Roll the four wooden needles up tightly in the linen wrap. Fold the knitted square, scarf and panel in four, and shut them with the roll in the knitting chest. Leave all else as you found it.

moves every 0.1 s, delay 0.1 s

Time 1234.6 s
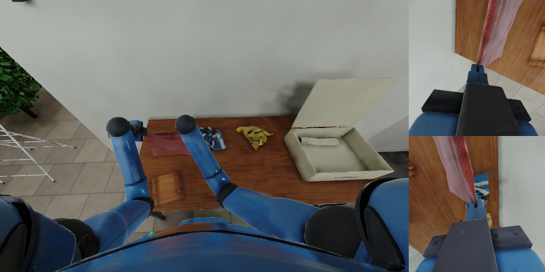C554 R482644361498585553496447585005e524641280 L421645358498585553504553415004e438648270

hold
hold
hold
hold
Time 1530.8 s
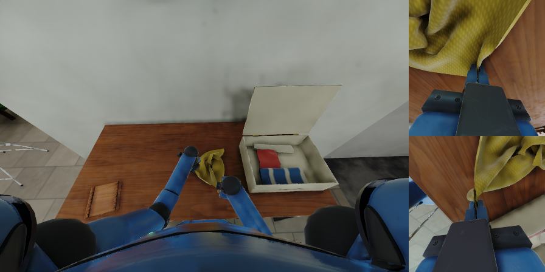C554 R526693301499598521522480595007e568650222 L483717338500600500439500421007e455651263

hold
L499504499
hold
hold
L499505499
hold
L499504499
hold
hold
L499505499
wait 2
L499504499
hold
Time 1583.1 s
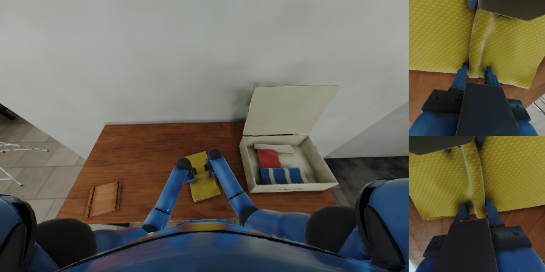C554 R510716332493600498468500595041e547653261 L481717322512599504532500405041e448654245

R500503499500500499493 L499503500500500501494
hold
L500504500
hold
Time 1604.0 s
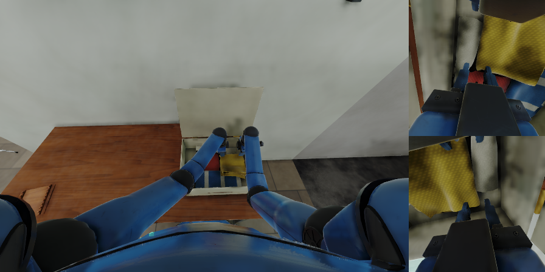C554 R561699363498600510496490599036e557648277 L530699362517598510504510401027e478633288

R501488480 L501488480
R501494485 L501494484
R500498494
hold
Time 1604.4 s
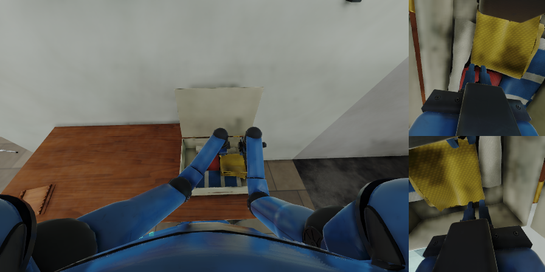C554 R561694358498599510496490599014e556650273 L531694356517598511504511401014e476637284

hold
hold
hold
hold
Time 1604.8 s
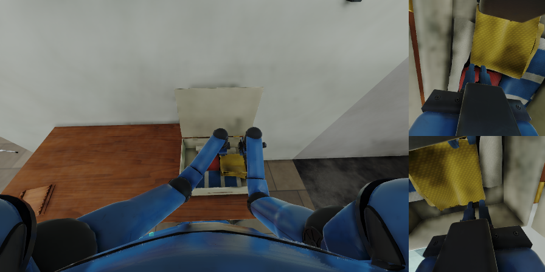C554 R561695357498599510496490599014e556650272 L531694356517598511504510401014e476637283

hold
hold
R500500500
hold
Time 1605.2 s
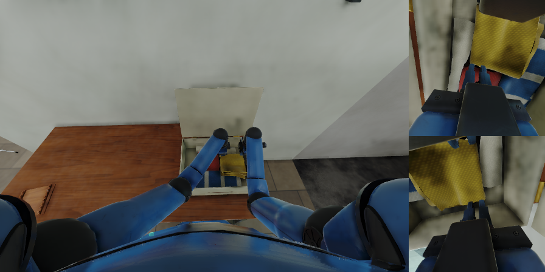C554 R561694357498599510496490599014e556650273 L531694356517598511504510401014e476637284

hold
R500499499
hold
hold
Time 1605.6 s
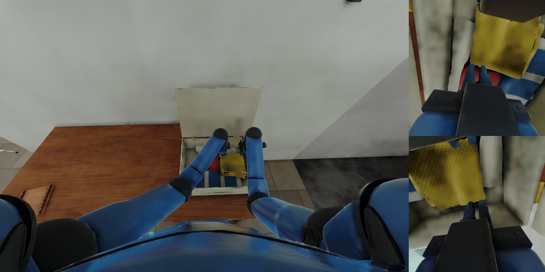C554 R561694357498599510496490599014e556650273 L531694356517598511504510401014e476637283

hold
hold
hold
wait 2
R498500499 L496496498501500501500
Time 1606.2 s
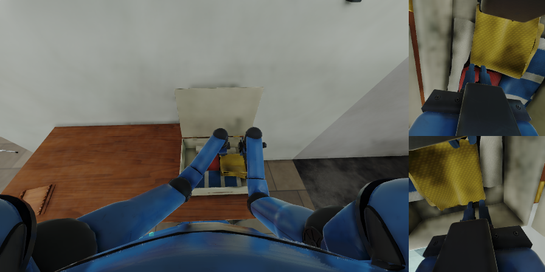C554 R561694357498599510496490599014e556650273 L531694356517598511504510401014e476637283

R496500498500500500496 L491493496
R494500497 L486489494502499502500
R493501496500500499494 L481486492503498503500
R491501496 L478484490503499503500
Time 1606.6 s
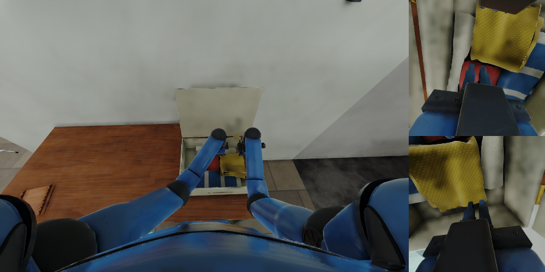C554 R559695356498599510496490599014e556650271 L525690354514598514505514401014e473641279

R490501496 L476483489503499504500
R490501496499500500500 L475483490503499504500
R490502496 L474485489504499504503
R490503496499500499489 L473486489504499504500
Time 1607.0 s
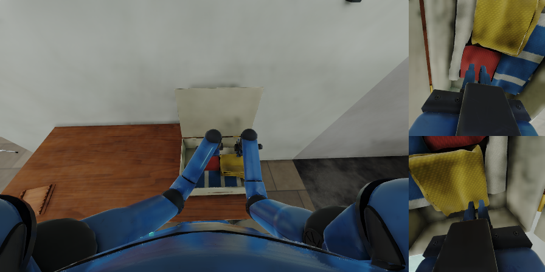C554 R554696354498600509496491599005e554650270 L514682349508598520506520402014e468645272

R491504496 L474486489504500503504
R491504496499500500500 L473485489504500503500
R490505496499500500500 L473486488503500504500
R491506497499500500500 L474486488503500504500
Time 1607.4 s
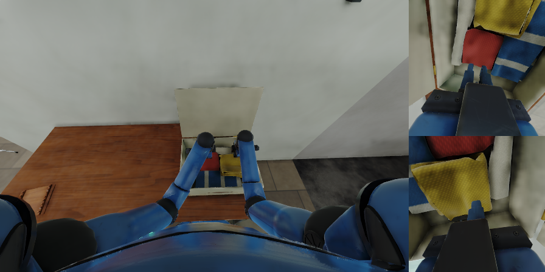C554 R550698353500600508496492600000e553651269 L502676344504597526505526403018e462649265

R492507497499500500500 L474486489504500504503
R492507498499500500500 L473487488504499503500
R492507498499500500500 L472489488503499502503
R494508498499500500500 L473491487503500502500
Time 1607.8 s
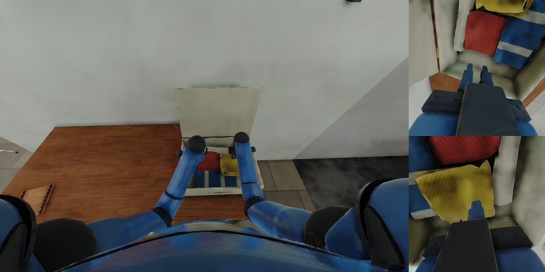C554 R546701352500600506496494600000e552651269 L490670339499595531504531405024e457652258

R495509498 L472493487503500501503
R496510499 L472494486502500501500
R498510499 L473494486502500500500
R500510499 L475494487502500500500
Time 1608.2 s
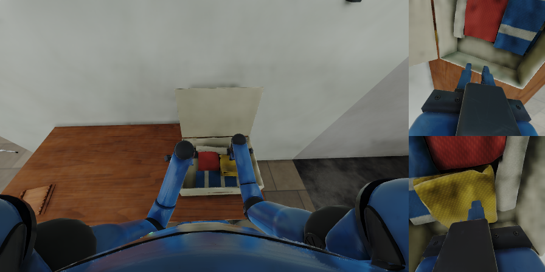C554 R545705351500600505496495600000e552651269 L479668334499594535504535406027e453653252

R500508499 L477495489502500501503
R500506500 L483496491
R500505500 L488497494501500500500
R500505500 L494499497
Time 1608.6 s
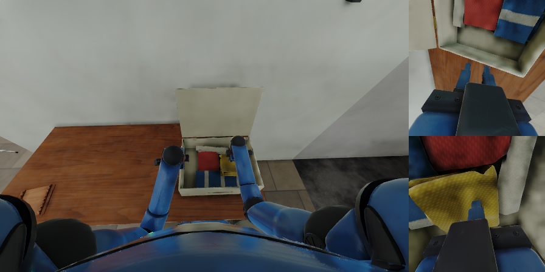C554 R545708351500600506496494600000e552651268 L470665329499593537504537407030e448654244

R500506500
R500506500 L500500500
R500504500
hold
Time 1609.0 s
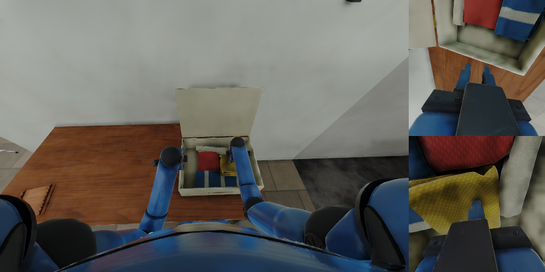C554 R545711351500600506496494600000e552651268 L469665329499593537504537407030e448654243

R500501500
hold
hold
hold
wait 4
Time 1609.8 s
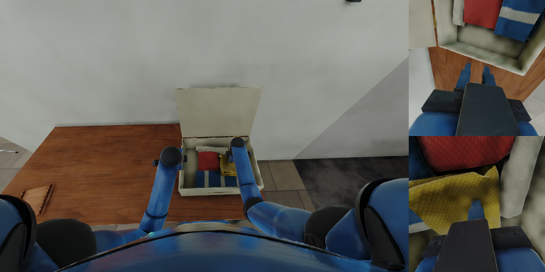C554 R545711351500600506496494600000e552651268 L469665329499593537504537407030e448654243

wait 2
R500501501
hold
R500500500
hold
R500500501
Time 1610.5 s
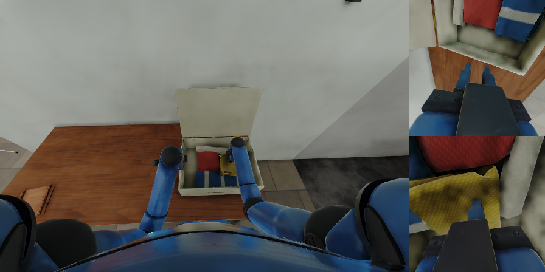C554 R545711351500600506496494600000e552651268 L469665329499593537504537407030e448654243

R500501502
R500501503
R500500505
R500500506
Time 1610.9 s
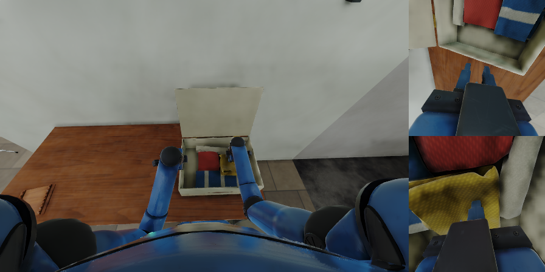C554 R545711353500600505496495600000e552651270 L469665329499593537504537407030e448654243

R500501506
R500501506
R500500507
R500500507
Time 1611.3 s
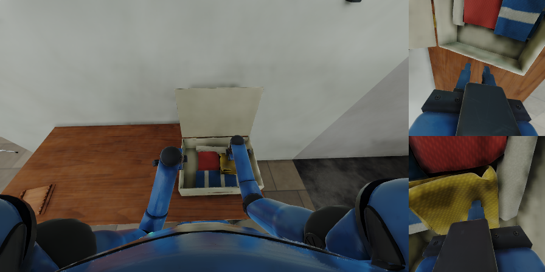C554 R545711355500600506496494600000e552650273 L469665329499593537504537407030e448654243

R500501506
R499501506
R499500506
R500500504
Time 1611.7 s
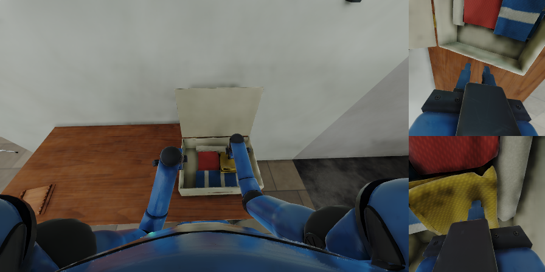C554 R544712358500600505496495600000e552649275 L469665329499593537504537407030e448654243

R500501503
R500501502
hold
hold
